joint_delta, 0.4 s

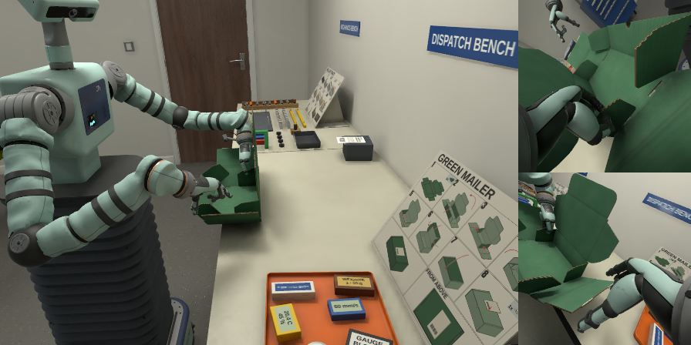R joints 8 40 2 119 84 -78 25, 440 -250 143, 9 36 -93, 90 37 23, 60, tips 13 -10 103, 13 89 104, 5 37 62. L joints 44 32 -32 77 100 -85 -40, 523 126 50, 14 0 -99, 0 100 0, 0, tips 16 -35 89, 16 -47 91, 5 -37 53. Torso joints 299. Base. Camera 562 -1056 585, 0 91 -41, 100 -2 -5

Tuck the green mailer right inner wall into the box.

R352355557569262563689501t500500501i500500500m501500500 L500499499497499500499500t502481486i504518486m500500500 T499 B500500500
